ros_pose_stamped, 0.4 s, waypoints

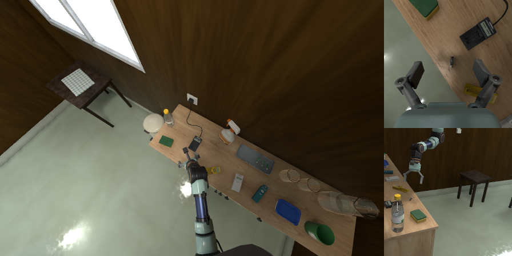R 368 -19 937, 47 10 -87, 19 -98 -1, 96. Base. Camera 254 -15 1746, 35 -10 -93, -28 -96 0
pose: {position: {x: 0.3683, y: -0.0193, z: 0.9375}, orientation: {x: -0.964, y: -0.094, z: -0.249, w: 0.028}}
gripper: {position: 0.0960}
base: {forward: 0.0000, left: 0.0000, turn_left: 0.000}

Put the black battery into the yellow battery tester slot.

pose: {position: {x: 0.3418, y: -0.0412, z: 0.8607}, orientation: {x: -0.926, y: -0.039, z: -0.375, w: 0.017}}
base: {forward: 0.0002, left: 0.0002, turn_left: 0.000}
